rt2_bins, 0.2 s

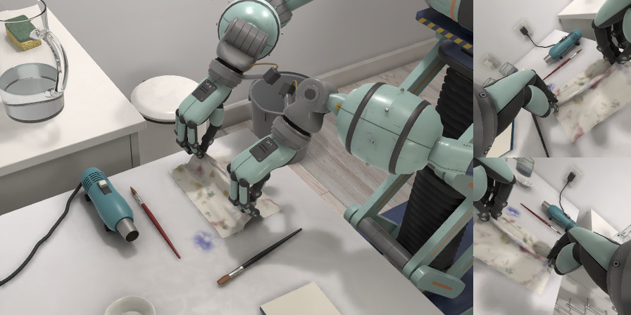R 615 -139 43, -2 1 -100, 100 7 -2, 0, tips 14 46 121, 21 56 125, 5 56 124, -13 51 121. L 622 23 45, 0 1 -100, -100 8 0, 0, tips 16 -39 124, 22 -50 126, 4 -49 124, -12 -47 122. Camera 1090 647 786, -44 -63 -64, -84 54 5

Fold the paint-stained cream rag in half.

0 127 128 132 128 128 128 255 128 128 128 128 128 128 128 128 128 128 128 128 127 128 131 128 128 128 255 128 128 128 128 128 128 128 128 128 128 128 128
